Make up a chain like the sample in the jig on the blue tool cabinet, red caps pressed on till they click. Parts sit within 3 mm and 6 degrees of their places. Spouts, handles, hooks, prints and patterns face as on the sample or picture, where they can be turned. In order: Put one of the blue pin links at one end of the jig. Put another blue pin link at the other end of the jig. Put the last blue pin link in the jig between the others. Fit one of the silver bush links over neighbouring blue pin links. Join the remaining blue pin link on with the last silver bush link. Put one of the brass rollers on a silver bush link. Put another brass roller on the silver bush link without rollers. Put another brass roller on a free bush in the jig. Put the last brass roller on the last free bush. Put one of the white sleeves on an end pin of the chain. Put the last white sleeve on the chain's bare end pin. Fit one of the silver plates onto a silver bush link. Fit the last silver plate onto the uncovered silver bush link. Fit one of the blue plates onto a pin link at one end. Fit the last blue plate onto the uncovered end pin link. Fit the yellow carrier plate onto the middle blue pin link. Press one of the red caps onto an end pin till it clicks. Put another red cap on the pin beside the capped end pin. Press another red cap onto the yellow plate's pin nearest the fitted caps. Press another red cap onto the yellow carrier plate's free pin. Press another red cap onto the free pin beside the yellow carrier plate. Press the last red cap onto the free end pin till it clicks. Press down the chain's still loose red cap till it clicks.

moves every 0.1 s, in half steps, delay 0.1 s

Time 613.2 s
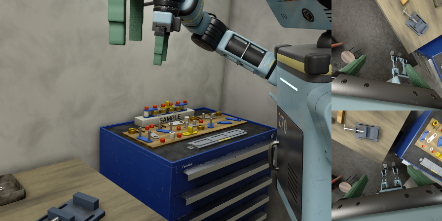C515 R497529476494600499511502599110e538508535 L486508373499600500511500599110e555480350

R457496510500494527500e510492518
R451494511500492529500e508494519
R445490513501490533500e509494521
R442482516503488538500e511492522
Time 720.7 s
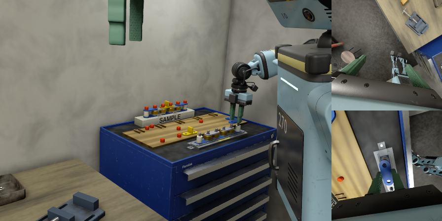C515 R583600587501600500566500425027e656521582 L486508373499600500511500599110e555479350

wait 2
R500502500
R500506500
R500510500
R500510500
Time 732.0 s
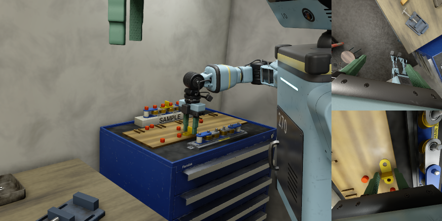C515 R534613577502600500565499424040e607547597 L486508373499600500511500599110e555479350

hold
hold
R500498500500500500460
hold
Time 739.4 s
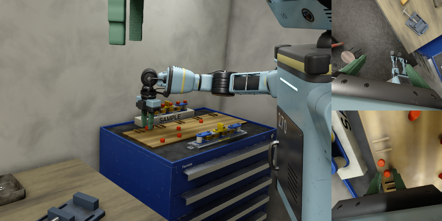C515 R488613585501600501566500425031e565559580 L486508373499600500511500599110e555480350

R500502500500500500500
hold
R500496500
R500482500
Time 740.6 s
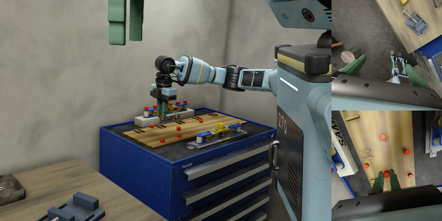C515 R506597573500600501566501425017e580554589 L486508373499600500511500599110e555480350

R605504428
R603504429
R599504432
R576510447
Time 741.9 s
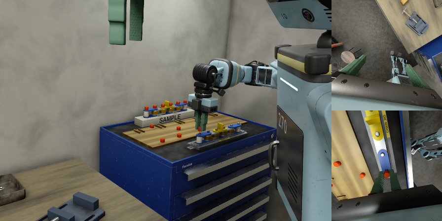C515 R541600550501600500566499425017e602549596 L486508373499600500511500599110e555480350

R500510500500502500500
R500510500
R498510500
R498510500
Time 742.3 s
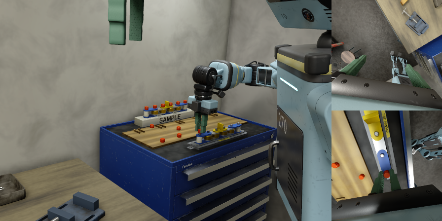C515 R541602550501600500566499425017e602549596 L486508373499600500511500599110e555480350

R500512500
hold
hold
R500500500
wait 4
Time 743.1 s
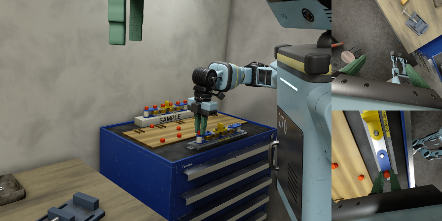C515 R541603550501600500566500425017e602550596 L486508373499600500511500599110e555480350

hold
R500508502
R500514502
R500518502
R500522500
R500524500
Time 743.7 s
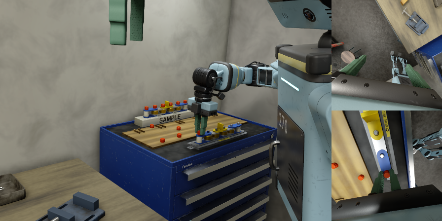C515 R541603550501600501566500425017e602550596 L486508373499600500511500599110e555480350

R500522502
R500512502
R500502502
R500500502
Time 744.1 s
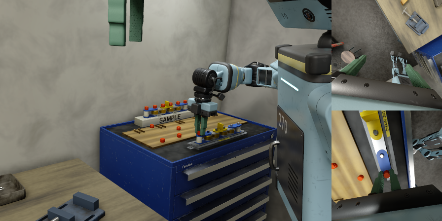C515 R541604550501600500566500425017e602550596 L486508373500600500511500599110e555480350

hold
hold
hold
R500500502500500500513
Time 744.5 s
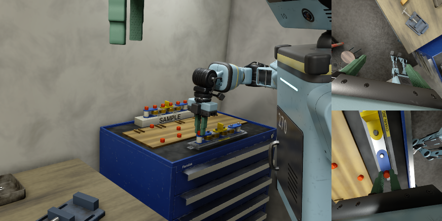C515 R541604550501600500566500425017e602550596 L486508373499600500511500599110e555480350

hold
hold
hold
R500498500
R500482500
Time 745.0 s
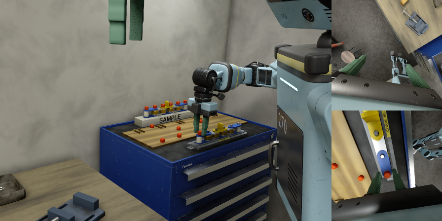C515 R541604550501600500566500425030e602550596 L486508373499600500511500599110e555480350

R498466499
R479464499
R456472498500500498503
R421488498
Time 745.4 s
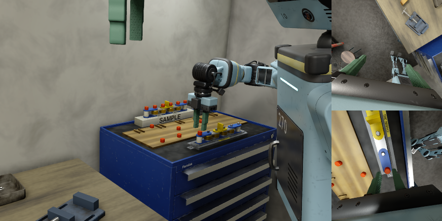C515 R539598550501600500566500425030e600549596 L486508373499600500511500599110e555480350

R393508498500498500500
R380532497
R384548496
R413546496
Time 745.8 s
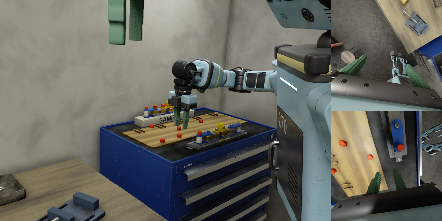C515 R518599549502600500566499425033e582557590 L486508373499600500511500599110e555480350

R444534499
R473518500
R492506502
hold
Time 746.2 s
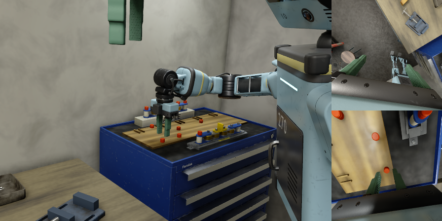C515 R505607549502600500566499425033e572562584 L486508373499600500511500599110e555479350

hold
R500512498
R500522498500502502500
R500526498
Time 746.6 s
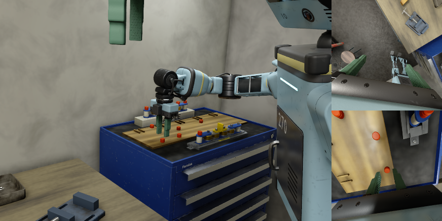C515 R505608549501600500566499425033e572563584 L486508373499600500511500599110e555480350

R500524500
R500518500
R500510500500500500467
R500506500
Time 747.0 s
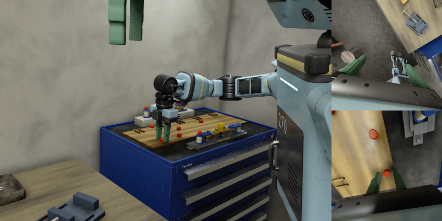C515 R505612549501600500566500425033e573564583 L486508373499600500511500599110e555480350

hold
hold
R500498500
R502484500
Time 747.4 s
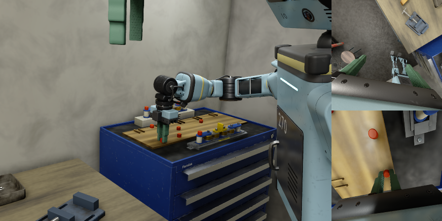C515 R505613549501600500566500425017e573564583 L486508373499600500511500599110e555480350

R504462501
R524436505
R549422509
R582438516
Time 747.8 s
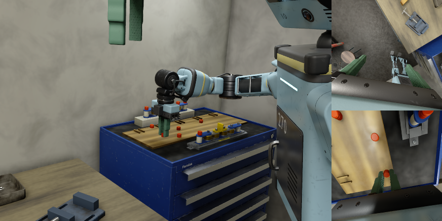C515 R508603549500600500566500425017e576559587 L486508373499600500511500599110e555480350

R605464521
R618486524
R620498523
R614508521
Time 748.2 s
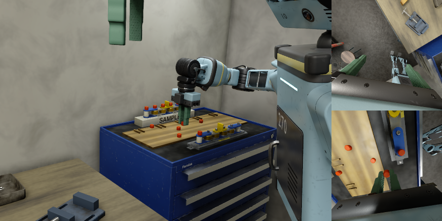C515 R527596553500600501566500425017e592553594 L486508373499600500511500599110e555480350

R601514518
R569520513
R539522507
R515514505
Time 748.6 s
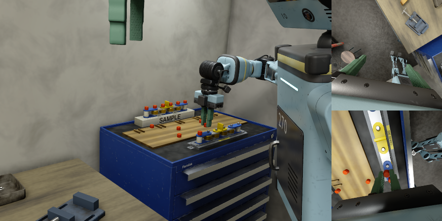C515 R548598557500600500566500425017e614541597 L486508373499600500511500599110e555480350

R502504501
hold
hold
hold
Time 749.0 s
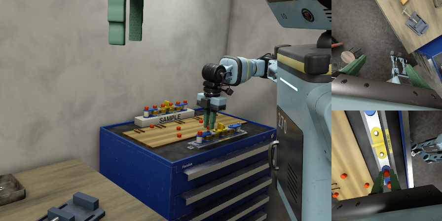C515 R550600558501600500566500425017e616540597 L486508373499600500511500599110e555480350

R500502502
R499506502500498500500
R499508502
R500508500
R502510500
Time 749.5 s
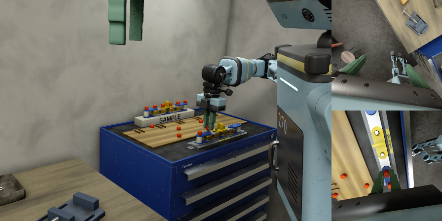C515 R550601558501600500566500425017e616540597 L486508373499600500511500599110e555480350

R500510500
R500510500
R500508500
R500504500
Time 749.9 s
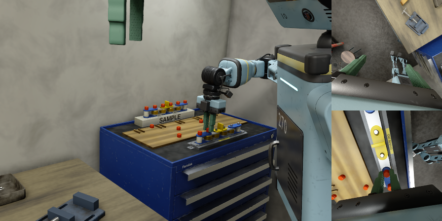C515 R550603558501600500566500425017e616540597 L486508373499600500511500599110e555480350

R500504500
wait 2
R500508500
R500512500
R500518500
R500522500
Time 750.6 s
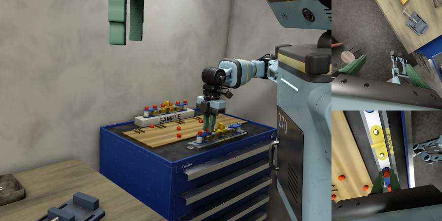C515 R550603558500600501566500425017e616540597 L486508373499600500511500599110e555480350

R500524500
hold
R500510502500500498500
R502500501
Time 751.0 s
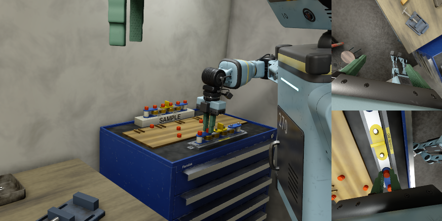C515 R550604558500600500566500425017e616541597 L486508373499600500511500599110e555480350

R502498501
hold
hold
hold
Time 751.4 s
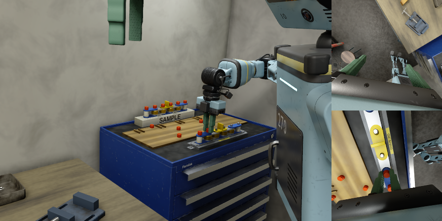C515 R550604558501600500566500425017e616540597 L486508373499600500511500599110e555480350

R500500500500500500513
hold
hold
hold
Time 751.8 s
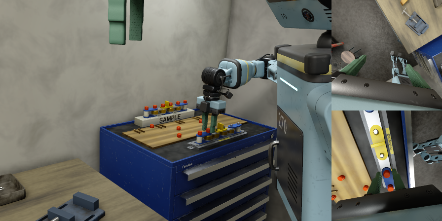C515 R550603558501600500566500425030e616540597 L486508373499600500511500599110e555480350

R500498500
R500480500
R494462501
R469466509500500500503
R437484519
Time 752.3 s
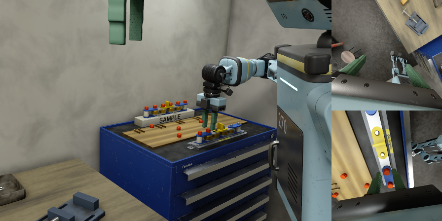C515 R549599558500600500566500425030e616540597 L486508373499600500511500599110e555480350

R402516529e419552494
R383542533e405558487
R400546527
R434540517
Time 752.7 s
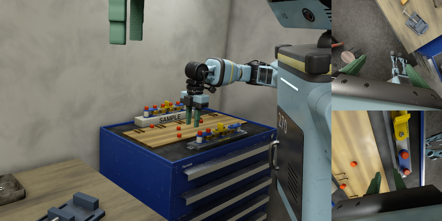C515 R528603564501600500566499425033e596552595 L486508374499600500511500599110e555480350

R469520509
R493508504
hold
hold
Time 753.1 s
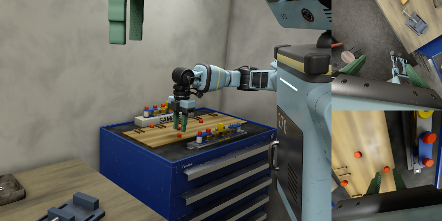C515 R522607566501600500566499425033e593554594 L486508373499600500511500599110e555480350

R498510500
R498520500
R500526500
R500524500
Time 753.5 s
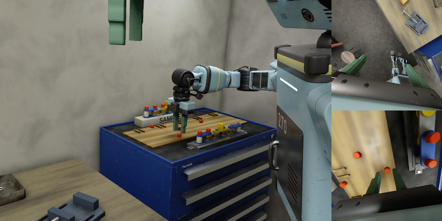C515 R522609566501600500566500425033e593555594 L486508373499600500511500599110e555480350

R500518500
R500510498500500500467
hold
hold
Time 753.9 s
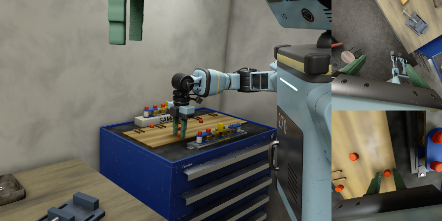C515 R522613566501600500566500425026e593556593 L486508373499600500511500599110e555480350

hold
R500498500
R502482500
R506460501
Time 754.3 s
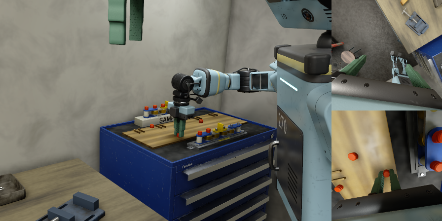C515 R522612566501600500566500425017e593556593 L486508373499600500511500599110e555480350

R527432502
R554414502
R586426500
R611454499
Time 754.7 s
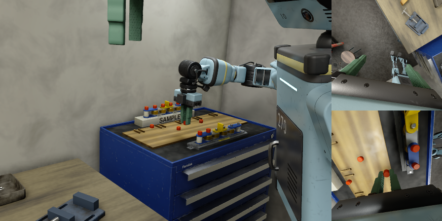C515 R530597566500600501566500425017e599550595 L486508373499600500511500599110e555480350

R621480501500500498500
R615498500
R588516498
R555528499
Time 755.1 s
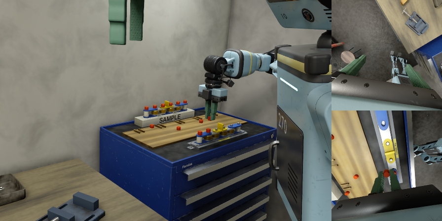C515 R554593566501600501566500425017e622535596 L486508373499600500511500599110e555480350

R525532500
R506528501
R500516502
hold
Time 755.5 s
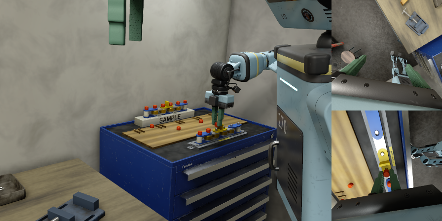C515 R559600566501600500566499425017e629530594 L486508374499600500511500599110e555480350

R500500500
hold
hold
R498502500
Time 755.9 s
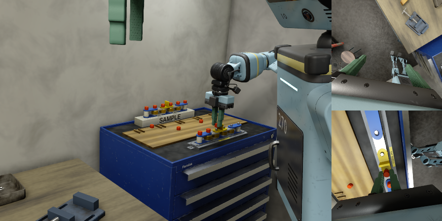C515 R559600566501600500566500425017e629530594 L486508373499600500511500599110e555480350

R498504500
R498506500
R500508500
R500510500
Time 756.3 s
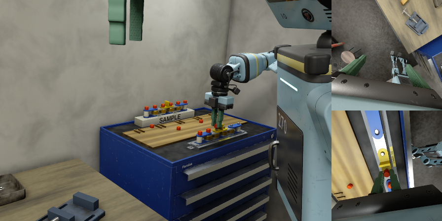C515 R559601566501600500566500425017e629530595 L486508373499600500511500599110e555480350

R500510500
R500512500
R500514500
hold
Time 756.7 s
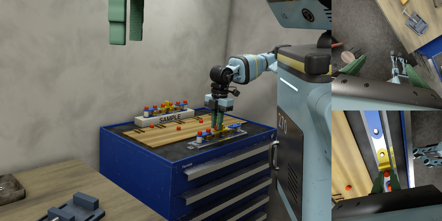C515 R559603566501600500566500425017e628530595 L486508373499600500511500599110e555480350

R500500500
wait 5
R500508500
R500514500
R500518500
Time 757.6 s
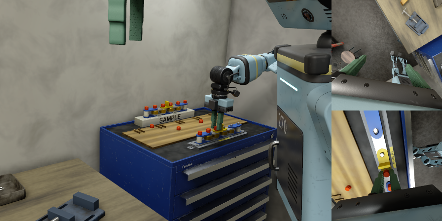C515 R559603566501600501566500425017e628530595 L486508373499600500511500599110e555480350

R500522500
R500524500
hold
R500512500
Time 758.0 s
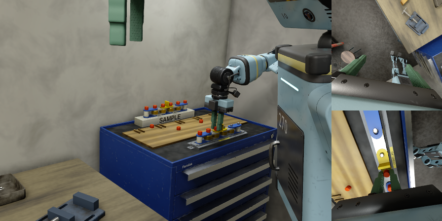C515 R559604566501600501566500425017e628531595 L486508373499600500511500599110e555480350

R500502500
R500500500
R500498500
hold
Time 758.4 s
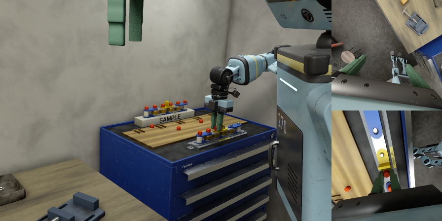C515 R559604566501600500566500425017e628530595 L486508374499600500511500599110e555480350

hold
R500498500500500500513
hold
hold
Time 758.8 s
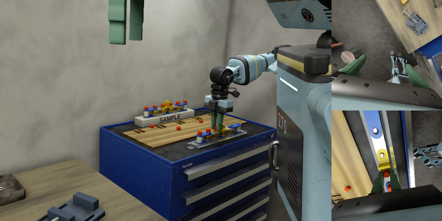C515 R559604566501600500566500425018e628530595 L486508373499600500511500599110e555480350

hold
R500498500
R500478500
R496458501
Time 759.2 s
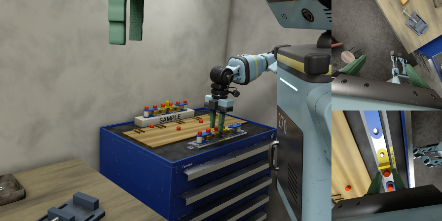C515 R559603566501600500566500425030e628530595 L486508373499600500511500599110e555480350

R481454506
R460462515500500498503
R423478532
R389492544500500500500
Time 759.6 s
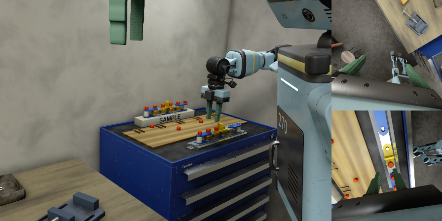C515 R553593568501600500566499425033e626532595 L486508373499600500511500599110e555480350

R374500550
R371502553
R369508553e379562481
R370516551
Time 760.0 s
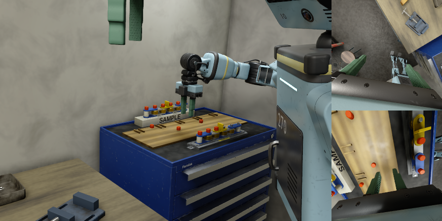C515 R522594581502600499566498425033e597551595 L486508374499600500511500599110e555480350

R376536549
R383556546
R406556538
R431544530
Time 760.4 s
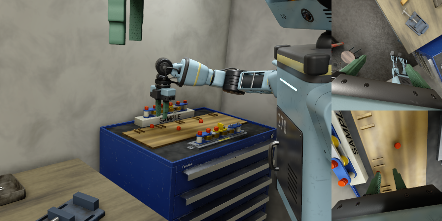C515 R501602589502600499566498425033e578557588 L486508373499600500511500599110e555480350

R461526519
R483510508
hold
R500502502
